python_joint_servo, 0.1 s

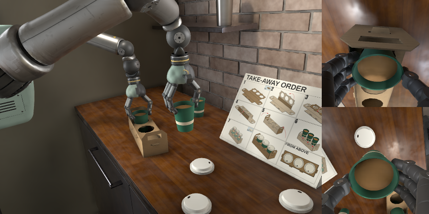R joints 122 36 -124 96 -74 23 -16, 563 -250 1131, 0 -1 -100, -95 31 0, 69, tips 0 -46 145, 23 35 147, 0 40 147, -23 33 146. L joints 100 24 -117 85 -59 18 -44, 578 106 989, -5 -18 -98, 96 -30 1, 71, tips 0 49 145, 23 -35 147, 0 -40 147, -23 -34 147. Torso joints 841. Base. Camera 47 -909 1452, 51 78 -36, 82 -57 -8
right.servo_j([2.129, 0.625, -2.164, 1.678, -1.287, 0.405, -0.283])
right.gripper.move(0.069)
right.move_thumb(0.000, -0.046, 0.145)
right.move_index(0.023, 0.035, 0.147)
right.move_middle(0.000, 0.040, 0.147)
right.move_ring(-0.023, 0.033, 0.146)
left.servo_j([1.737, 0.424, -2.047, 1.486, -1.032, 0.310, -0.774])
left.gripper.move(0.071)
left.move_thumb(0.000, 0.049, 0.145)
left.move_index(0.023, -0.035, 0.147)
left.move_middle(0.000, -0.040, 0.147)
left.move_ring(-0.023, -0.034, 0.147)
torso.move(0.841)
base.move(0.000, 0.000, 0.000)

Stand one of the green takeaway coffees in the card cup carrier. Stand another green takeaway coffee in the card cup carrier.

right.servo_j([2.109, 0.551, -2.098, 1.734, -1.277, 0.405, -0.139])
right.gripper.move(0.054)
right.move_thumb(0.000, -0.038, 0.144)
right.move_index(0.023, 0.031, 0.146)
right.move_middle(0.000, 0.031, 0.146)
right.move_ring(-0.023, 0.030, 0.146)
left.servo_j([1.735, 0.426, -2.049, 1.488, -1.030, 0.308, -0.775])
left.gripper.move(0.072)
left.move_index(0.023, -0.037, 0.147)
left.move_middle(0.000, -0.041, 0.147)
left.move_ring(-0.023, -0.036, 0.147)
